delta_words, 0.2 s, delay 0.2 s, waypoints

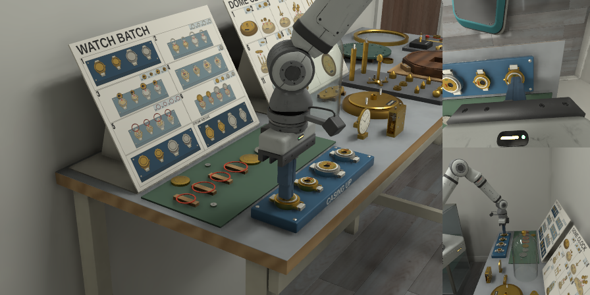R 108 516 955, 1 100 0, -58 0 -81, 0. Camera 565, 0 41 91, 100 1 0

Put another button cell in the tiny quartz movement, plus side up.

R left 23 up 15 away 4 tipnear 1 open 19
